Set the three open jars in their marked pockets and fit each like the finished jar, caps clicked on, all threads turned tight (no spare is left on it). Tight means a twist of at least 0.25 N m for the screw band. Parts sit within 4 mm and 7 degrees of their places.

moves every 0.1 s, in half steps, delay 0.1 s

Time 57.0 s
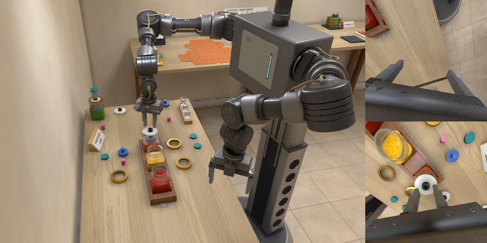C534 R467701538500600500404500527034e465604592 L541686429500600500593500464110e580586394

R500482500
hold
hold
hold
B496500495
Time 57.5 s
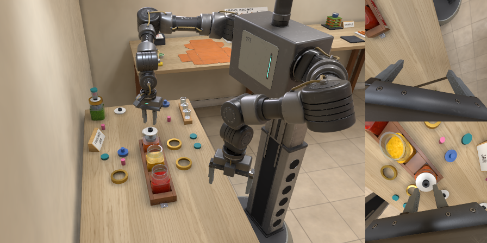C534 R467699538500600500404500527034e465602593 L540686429500600500593500464110e580586394

B484500481
B470501464
R508496508 L506496508 B463502455
B468501461
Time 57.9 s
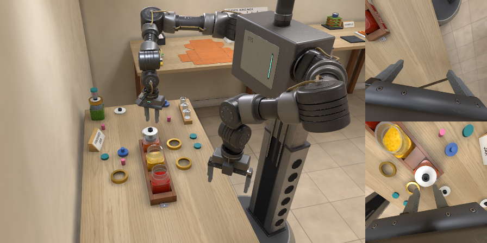C534 R473700549500600501406500533034e478602607 L540687435500600501591500458110e577586401

B483501480
hold
R485508481 L487512482
hold
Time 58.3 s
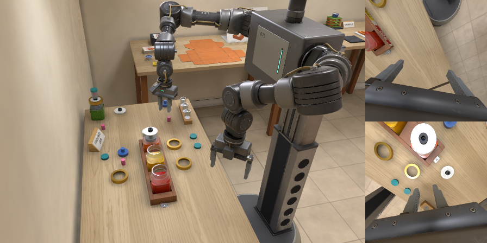C534 R481699562499600499408499538034e485602614 L541685444499600499588500453110e576586404

L500500498
hold
hold
hold
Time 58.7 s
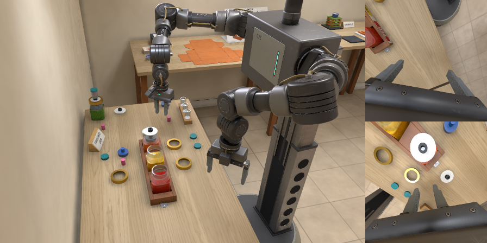C534 R480699560500600500407500538034e484602614 L541686443500600500588500453110e576586403

hold
hold
hold
R503506536 B500500500
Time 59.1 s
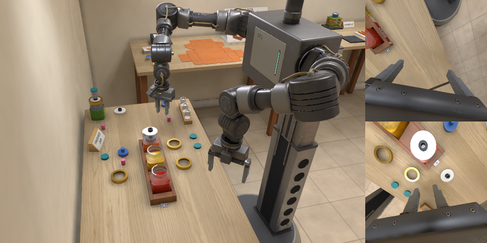C534 R479700559500600500407500538034e484603614 L540687442500600500588500453110e576586403

R504514572500498500512
R500526604
R496530612
R494532616
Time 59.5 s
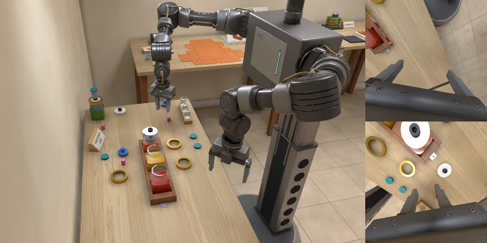C534 R480703574500600500407500537046e487605629 L541686443500600500588500453110e576586403

R496530616500498500500
R500530616e537510601
R500528616500498502500e541508595
R500530620e545510592
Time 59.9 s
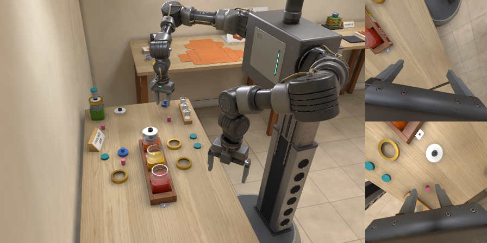C534 R479709596500600500407500536046e494608649 L541686443500600500588500453110e576586403

R498532618500498500500e553512586
R496532616e555522584 Le500502500
R496530618500498500500e559524580
R498528616e560522572
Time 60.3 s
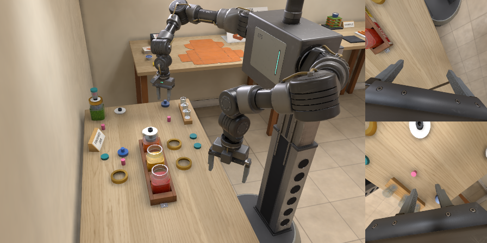C534 R478715619500600500406500535046e505611665 L541686443500600500588500453110e576586403

R500528614e556514562
R499524598502498500500e543510543
R497520576e533504531
R497510542e516500515
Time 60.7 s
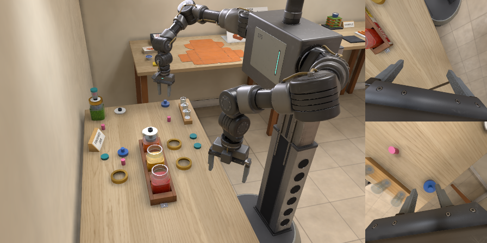C534 R478720641500600500406500534046e513614675 L541686443500600500588500453110e576586403

R499504516
hold
hold
hold
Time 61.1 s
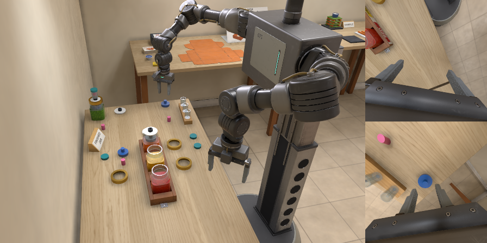C534 R478721644500600500406500534046e514614676 L541686443500600500588500453110e576586403

R504522502500496500500
R508544502498492500500
R508560502e498536494
R504560500
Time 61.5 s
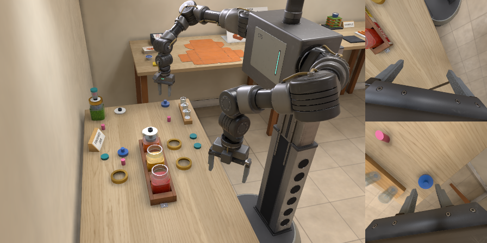C534 R479727644500600500405500531046e513617675 L541686443500600500588500453110e576586403

R502550500
R502534500500500502467
R500516500500504502500
R502506500500506500500
